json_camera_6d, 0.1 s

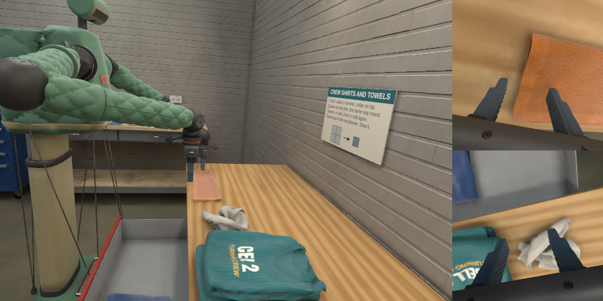R -136 94 1022, -7 97 25, -15 -25 96, 55. L -154 112 1766, -5 99 11, 15 11 -98, 55. Base. Camera 1387, 7 -97 -24
{"right": {"position": [-0.136, 0.094, 1.022], "rotation": [-0.987, -0.034, -0.159, -0.145, -0.253, 0.956], "gripper": 0.055}, "left": {"position": [-0.154, 0.112, 1.766], "rotation": [0.988, 0.034, 0.151, 0.146, 0.113, -0.983], "gripper": 0.055}, "base": [0.000, 0.000, 0.000]}

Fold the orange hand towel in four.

{"right": {"position": [-0.136, 0.094, 1.021], "rotation": [-0.987, -0.034, -0.159, -0.145, -0.254, 0.956], "gripper": 0.055}, "left": {"position": [-0.155, 0.125, 1.769], "rotation": [0.988, 0.033, 0.151, 0.146, 0.115, -0.983], "gripper": 0.055}, "base": [0.000, 0.000, 0.000]}
